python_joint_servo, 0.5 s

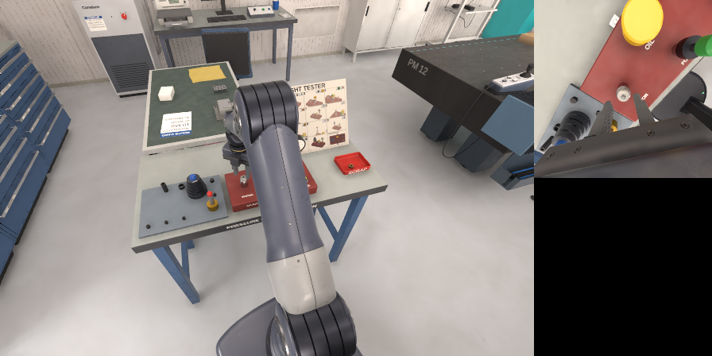R joints 10 52 68 0 60 -141, 600 -91 916, 1 0 -100, -76 -65 -1, 38. Torso joints 526. Camera 12 115 1552, 60 -32 -73, -47 -88 0
arm.servo_j([0.170, 0.899, 1.185, 0.008, 1.046, -2.453])
arm.gripper.move(0.038)
torso.move(0.526)

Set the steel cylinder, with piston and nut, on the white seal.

arm.servo_j([-0.020, 0.838, 1.274, 0.005, 1.020, -2.459])
arm.gripper.move(0.040)
